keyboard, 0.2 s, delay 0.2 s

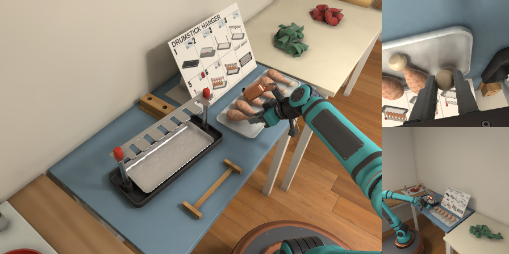R 226 774 771, -54 73 42, -62 0 -79, 24. Camera 838, 0 73 69, 100 0 0

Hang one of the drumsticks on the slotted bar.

> r26 j1 x2
